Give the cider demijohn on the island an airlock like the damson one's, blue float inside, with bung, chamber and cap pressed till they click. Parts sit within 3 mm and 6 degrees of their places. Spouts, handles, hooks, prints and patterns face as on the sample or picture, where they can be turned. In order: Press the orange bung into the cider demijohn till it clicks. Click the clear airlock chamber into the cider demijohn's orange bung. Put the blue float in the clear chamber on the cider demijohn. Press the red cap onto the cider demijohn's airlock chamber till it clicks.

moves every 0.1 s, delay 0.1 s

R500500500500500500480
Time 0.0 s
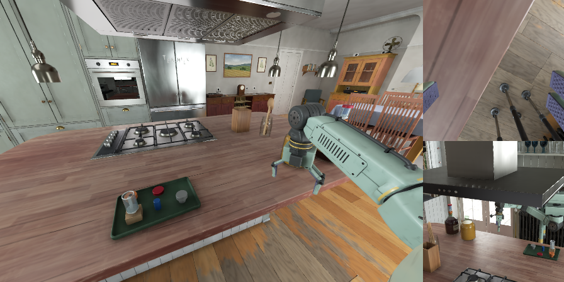C524 R573587350510599501576493435120e571551263 E468525

R496500501500499500500
R490501503501497500500
R477503506502494500500
R464504509502491501500
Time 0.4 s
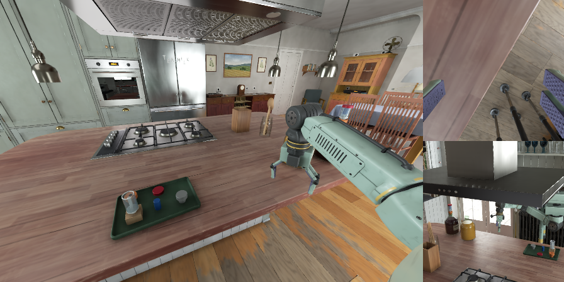C524 R570587351510599502577494437105e571552263 E468525

R454504511503488501500e498501508
R449504512503486501500e497500510
R446504511503485501500e496500513
R445503510504485502500e496502515
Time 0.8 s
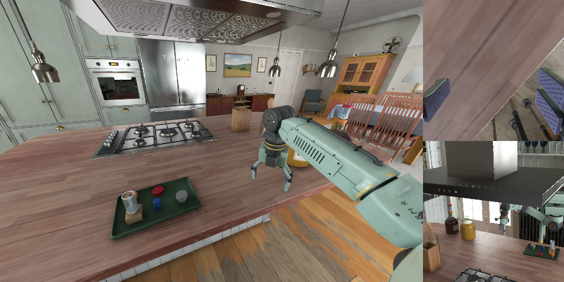C524 R551588355508599508587496452100e571552266 E468525

R445502510504486502500e495502516
R445501508504486501500e494502519
R444500507504486501500e492501520
R444498506504485501500e490499521
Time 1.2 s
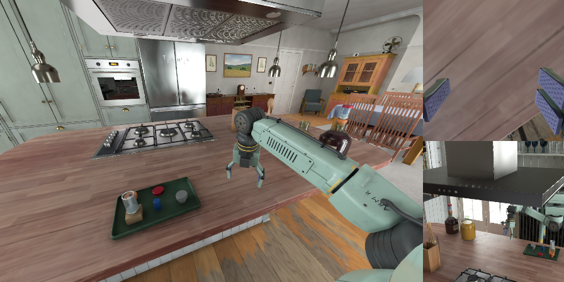C524 R528590359505599515596499471100e568553273 E468525

R444497505504485501500e489498521
R444495503504485501500e488497522
R444494501504485502500e487497521
R445493499504486502500e485496521
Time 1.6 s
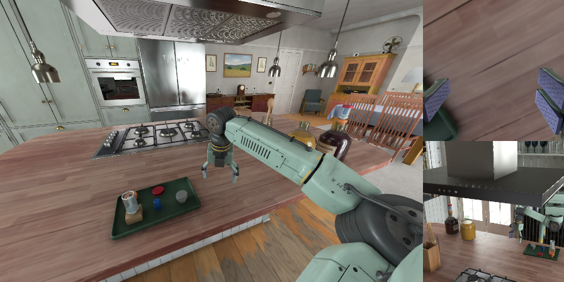C524 R505588361500598521600501492100e564552282 E468525

R445491497504486501500e484495521
R445489495505485501500e483498523
R446487492505485501500e482507528
R447486490505485501500
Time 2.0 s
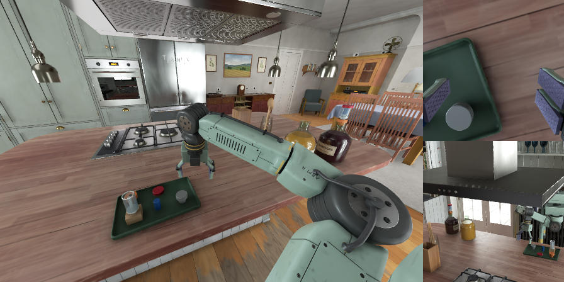C524 R482584359494596526599502513100e557550291 E468525

R448483487505486501500
R451481485505486501500e479490516
R451480482505485501500e478488514
R453479480505485501500e477497519
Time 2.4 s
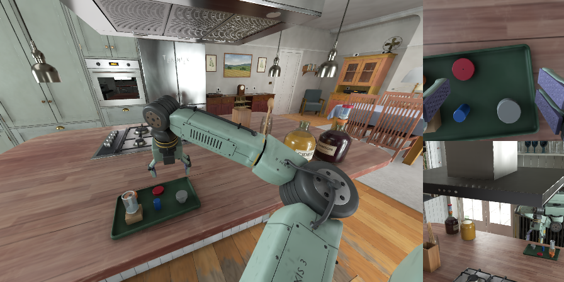C524 R460576353487594531594501534100e548549301 E468525

R459479479504487502500e477504521
R465481480503489502500
R475485484503491501500
R484490489502494500500
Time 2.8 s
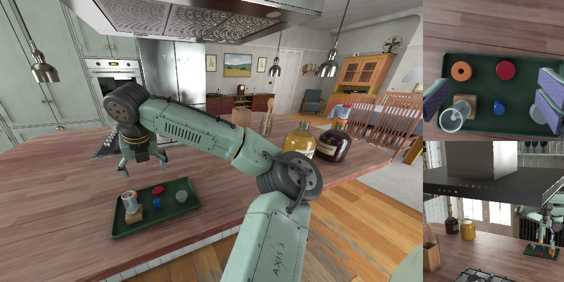C524 R443568345480592534586500550100e538548308 E468525

R492495494501497500500
R497498498500499501500
hold
hold
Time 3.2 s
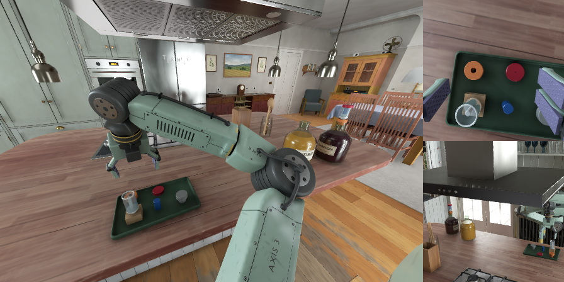C524 R440566343478591534584500554100e535546310 E468525

R499501500500500500460
R497505500500500500460
R493510499499500499460
R487519498498501499463e492500505
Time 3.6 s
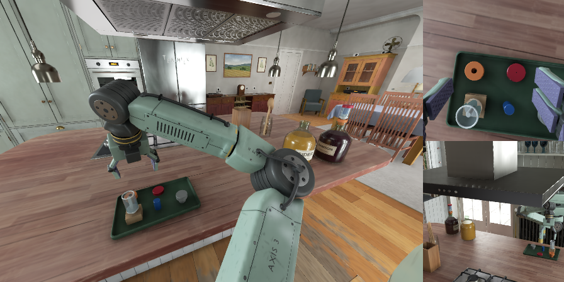C524 R440567343478591534584500554090e535547310 E468525

R482527497498501499500e489502508
R480530496498501498500e487503510
R482527496498500499500e485511514
R487519497498500499500e487515514
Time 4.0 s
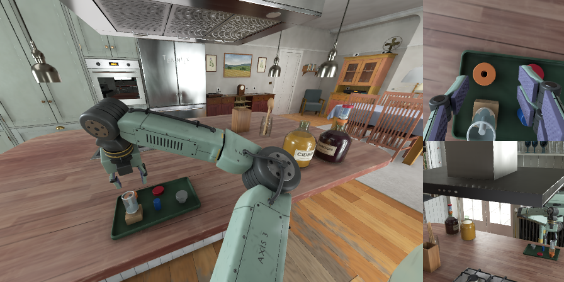C524 R432578341481593532585500553057e531548313 E468525

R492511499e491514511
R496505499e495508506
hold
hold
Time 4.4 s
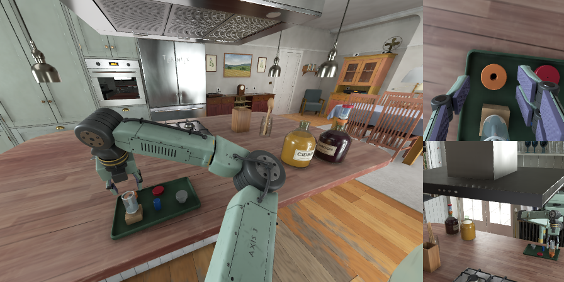C524 R429582341481593530585500553057e527553318 E468525

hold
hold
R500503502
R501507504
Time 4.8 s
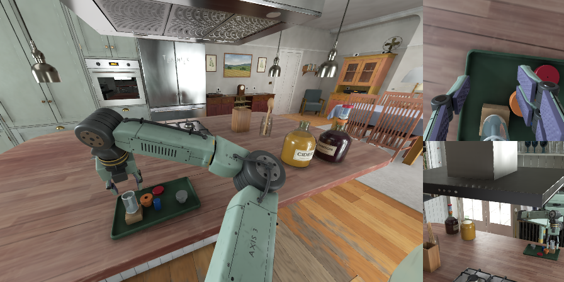C524 R429582341481593530585500553057e527553318 E468525

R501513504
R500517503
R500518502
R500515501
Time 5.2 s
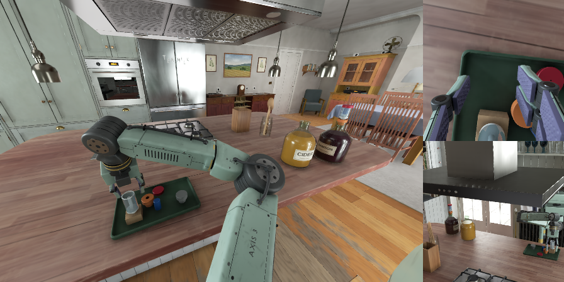C524 R429588342481593530585500553057e527556319 E468525

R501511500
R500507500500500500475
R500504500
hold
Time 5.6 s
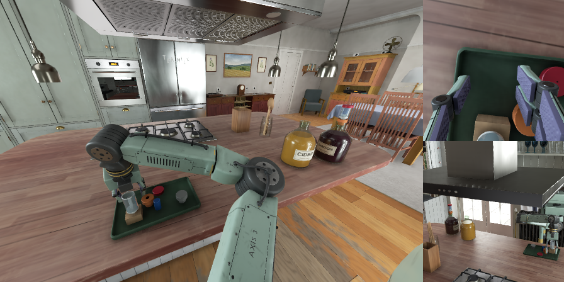C524 R430592342481593530585500553054e528559319 E468525

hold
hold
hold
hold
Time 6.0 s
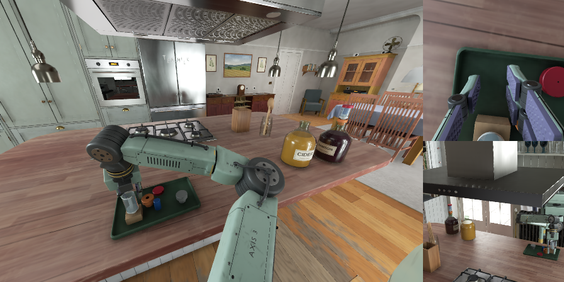C524 R430592342481593530585500553032e528559319 E468525

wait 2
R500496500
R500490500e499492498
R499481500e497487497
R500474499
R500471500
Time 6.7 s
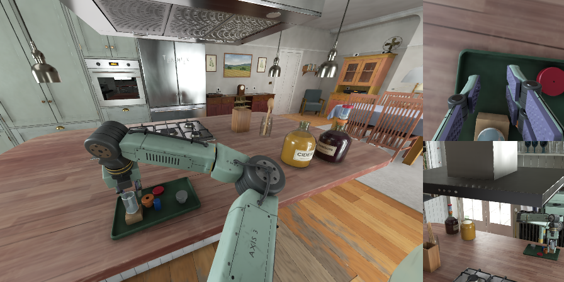C524 R430589342481593530585500553032e528556319 E468525

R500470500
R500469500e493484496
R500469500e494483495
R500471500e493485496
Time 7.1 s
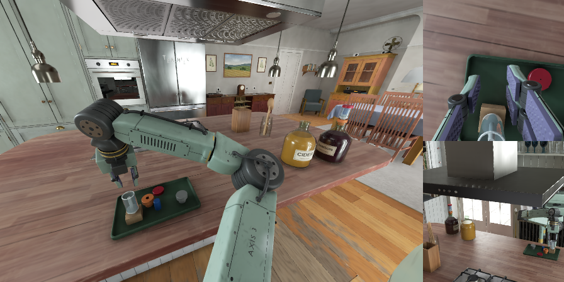C524 R430576342481593530585500553032e525551317 E468525

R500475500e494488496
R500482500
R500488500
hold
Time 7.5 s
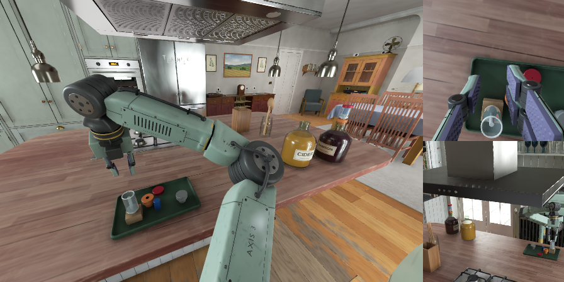C524 R430565342481593530585500553032e523545316 E468525

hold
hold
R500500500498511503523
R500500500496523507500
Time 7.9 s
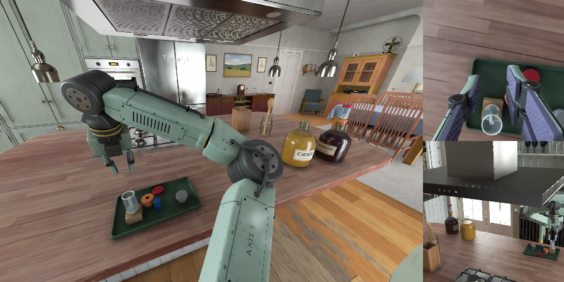C524 R430564342481593530585500553032e523545316 E468525

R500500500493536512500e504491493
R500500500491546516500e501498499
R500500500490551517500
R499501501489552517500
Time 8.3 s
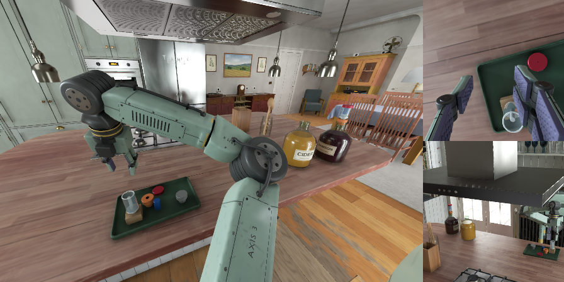C524 R430564342481593531598517507054e523543314 E468525

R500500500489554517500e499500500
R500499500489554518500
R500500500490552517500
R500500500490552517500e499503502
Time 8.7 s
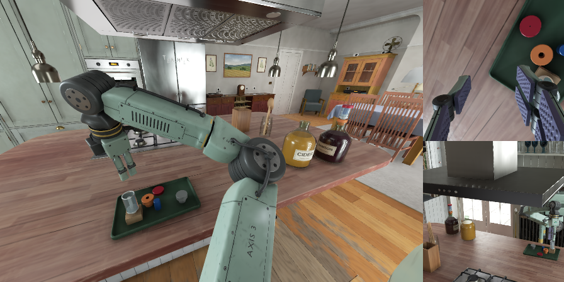C524 R429564342481593531569535436055e523543314 E468525

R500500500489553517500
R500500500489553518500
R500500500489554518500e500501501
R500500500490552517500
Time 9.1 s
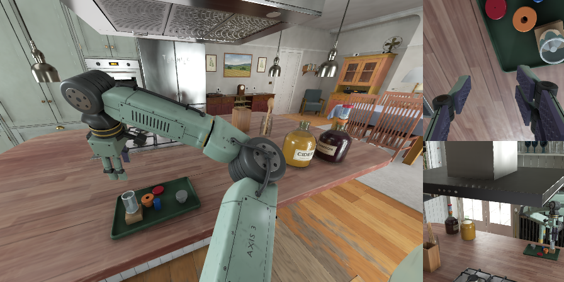C525 R429564342481593530496530405055e523542314 E468525

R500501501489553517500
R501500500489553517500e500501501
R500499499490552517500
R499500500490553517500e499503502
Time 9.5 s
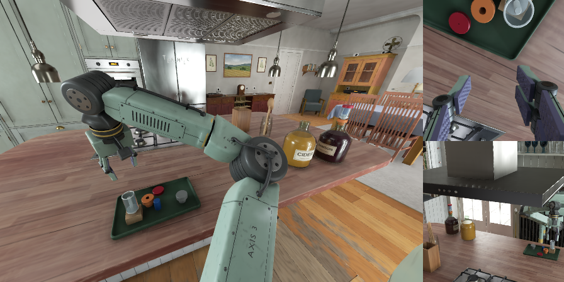C524 R430564342481593530426507433055e523543314 E468525

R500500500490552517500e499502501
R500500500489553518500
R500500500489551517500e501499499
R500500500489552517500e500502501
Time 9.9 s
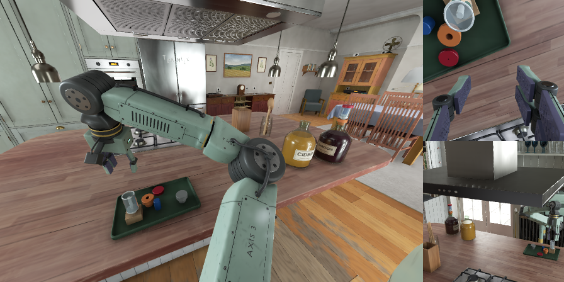C524 R429564342481593531402480503055e523543314 E468525

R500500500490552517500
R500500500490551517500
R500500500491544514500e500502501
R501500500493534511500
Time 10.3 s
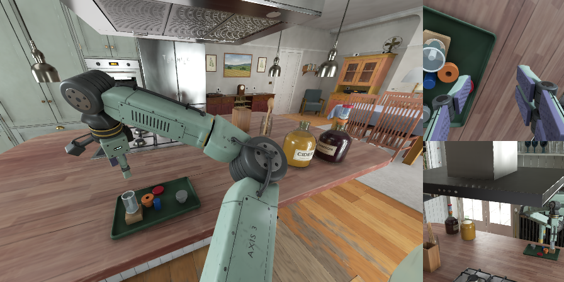C524 R429564342481593531438465570055e524542314 E468525

R503501500494519507500
R508501499494506504500
R515504499491499503500
R521508499487496503500e518516500
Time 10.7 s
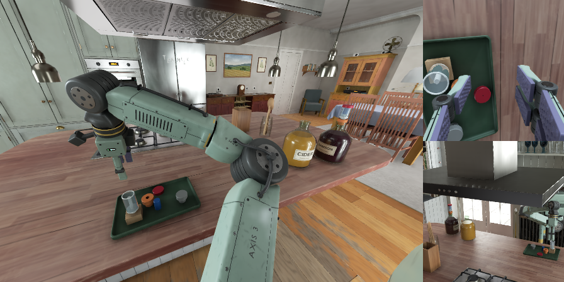C524 R431564342480594527467467589055e525544314 E468525

R524512498484495504500
R524516498483495505500
R518521498483495504500
R513525499484495504500e513522501
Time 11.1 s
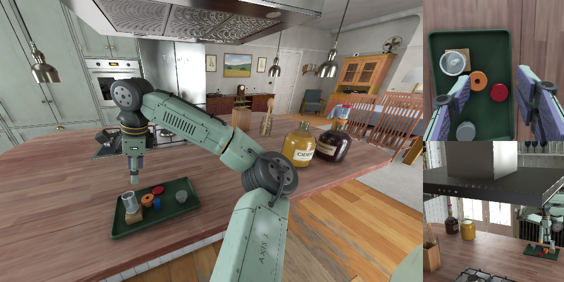C524 R440569341473596506463484592055e532553315 E468525

R507526499488496503500e512511497
R504524499492498502500e510509497
R501519499
R501515500
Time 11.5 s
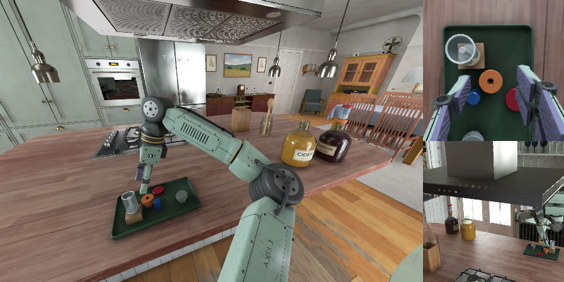C524 R444579341469594487459499591055e537561315 E468525

R501508500500500500500
R500502500
hold
hold
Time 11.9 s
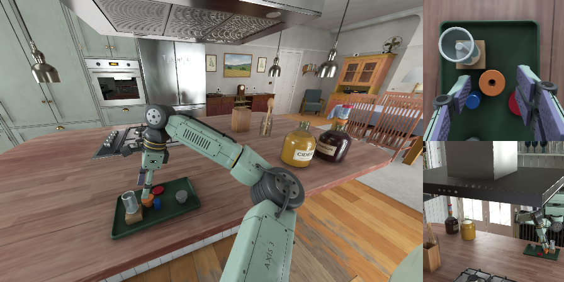C524 R444583341469594486459500591055e538563315 E468525

R500503500500500500495
R500507500
R501512499
R501515499
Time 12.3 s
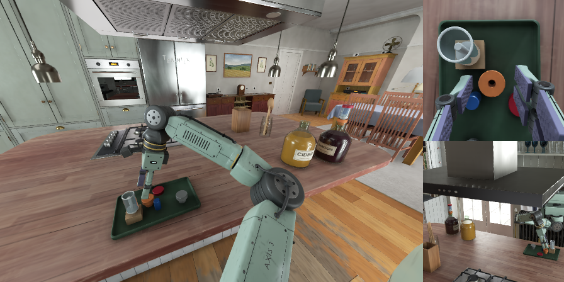C524 R444584341469594486459500591050e538564315 E468525

R500516500
R500514500
R500509500
R500506500500500500482
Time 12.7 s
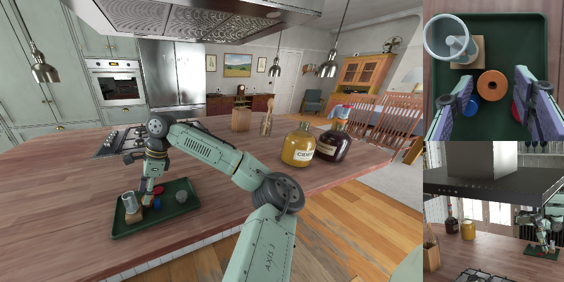C524 R444590340469594486459500591050e540567315 E468525

hold
R500502500
hold
hold
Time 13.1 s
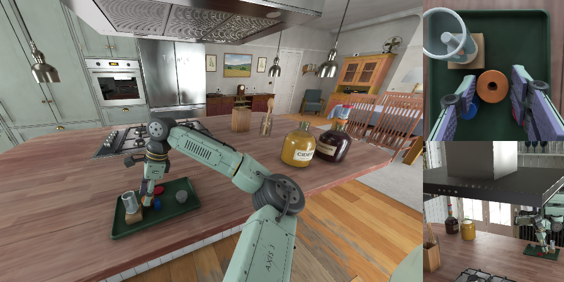C524 R444592340469594486459500591039e540568315 E468525

hold
hold
R500501500500500500490
R500500500
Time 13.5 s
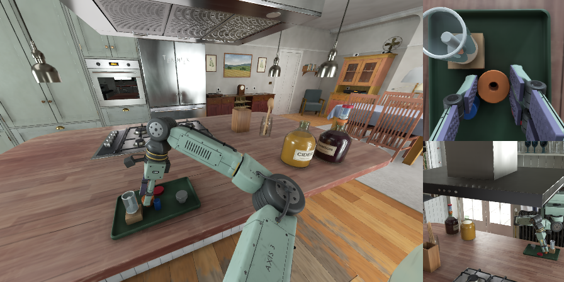C524 R444592340469594486459500591038e540569315 E468525

R500496500
R500490500
R500481500
R500474500e494482499
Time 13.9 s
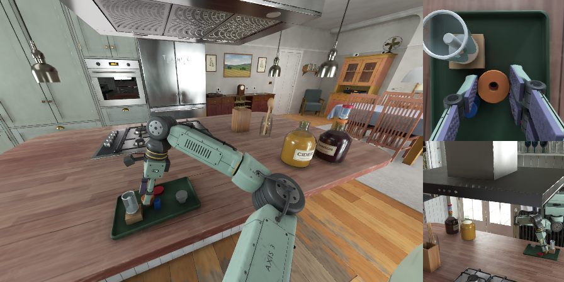C524 R444590340469594486459500591038e540568315 E468525

R500470500
R499469500
R499468500
R500470500
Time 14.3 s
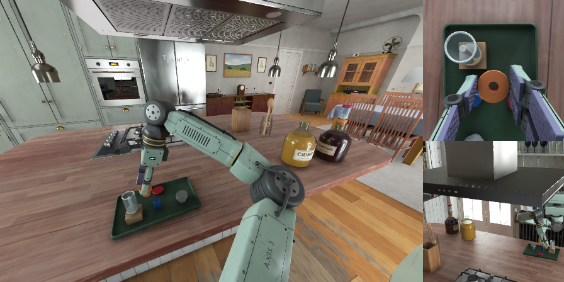C524 R444578340469594486459500591038e537561315 E468525

R500472500
R500474500
R500481500
R500488500
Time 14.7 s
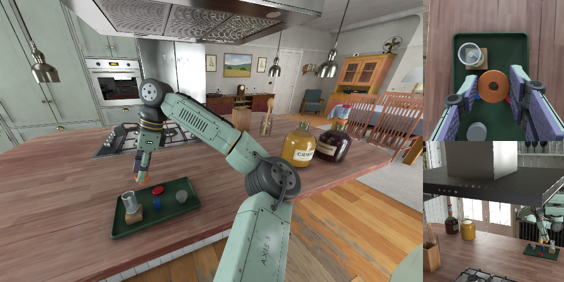C524 R444566340469594486459500591038e534555315 E468525

hold
R500499500
hold
hold
R500498500e501494498
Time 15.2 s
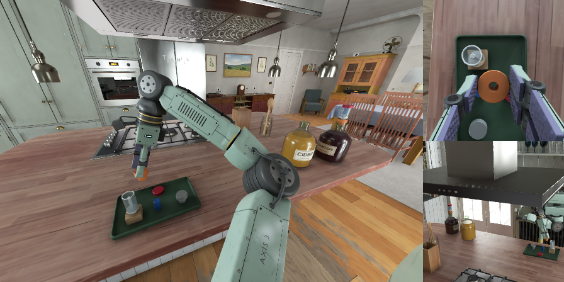C524 R444563340469594486459500591038e532553315 E468525

R500491500e500488498
R500484500e499483500
R500482500e500482501
R500487500e500484500
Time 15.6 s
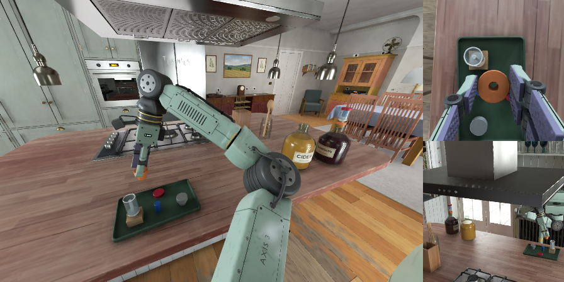C524 R444563341469594486459500591038e533553314 E468525

Re500493500
hold
hold
hold
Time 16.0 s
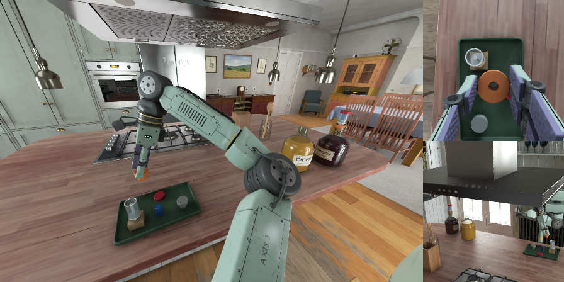C524 R444563341469594486459500591038e533552314 E468525

hold
B500498497
B499493490
B497486480
B496479470
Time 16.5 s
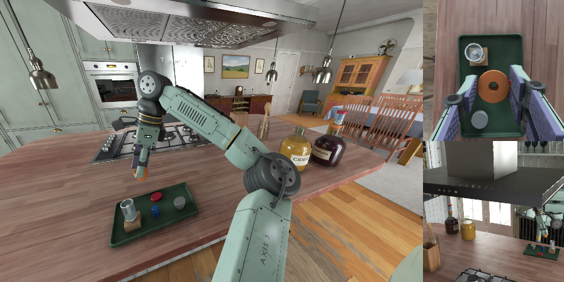C524 R444563340469594486459500591038e532552314 E468525

B495472461
B494468454
B492464447
B492461443
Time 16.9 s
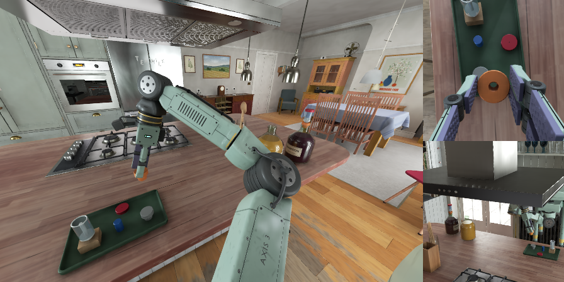C525 R444563340469594486459500591038e529552314 E468525

B491458440
B491458439
B491459440
B492460442
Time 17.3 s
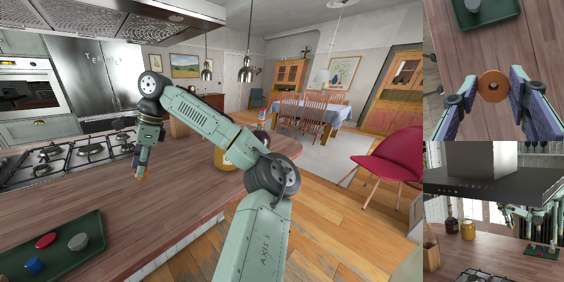C525 R444563340469594486459500591038e528552314 E468525

B492463447
B493466451
B494471458
B496477466
